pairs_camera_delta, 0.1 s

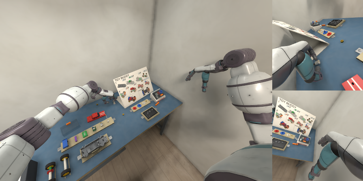R 423 -48 647, 0 77 64, -33 -60 73, 119, tips 21 -14 152, 30 130 154, 6 130 155. L -249 116 905, 5 76 65, -91 30 -29, 16, tips 24 -31 133, 26 -81 135, 9 -54 92. Base. Camera 708, 0 -77 -64

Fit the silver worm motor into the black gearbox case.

R: position x=+0 y=+0 z=-1 rotation rx=+0.0 ry=+0.0 rz=+0.1 | L: position x=-1 y=+2 z=+7 rotation rx=-0.1 ry=-0.1 rz=+0.4 grip=-11 thumb thumb_x=+0 thumb_y=-6 thumb_z=-2 index index_x=+1 index_y=+4 index_z=-2 middle middle_x=+0 middle_y=+0 middle_z=-1 | base forward=+0 left=+0 turn_left=+0.0
